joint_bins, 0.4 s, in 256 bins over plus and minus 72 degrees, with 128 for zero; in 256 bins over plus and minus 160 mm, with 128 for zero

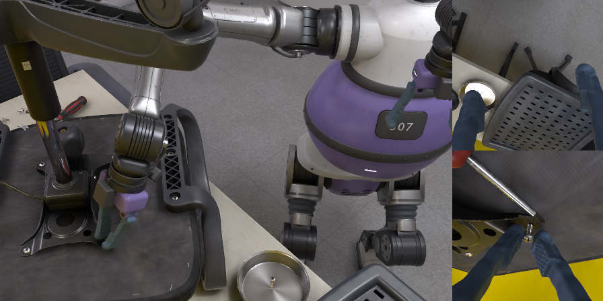R joints -48 119 36 75 -89 64 -124, 569 -614 203, 31 -33 -89, 72 69 0, 11. L joints 130 4 -97 87 -50 89 -100, 373 -52 341, 0 0 -100, 0 100 0, 100. Torso joints 147. Camera 1040 -377 895, -71 -4 -70, -6 100 1

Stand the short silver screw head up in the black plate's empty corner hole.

128 128 128 129 128 127 128 0 128 128 128 128 128 128 128 255 128
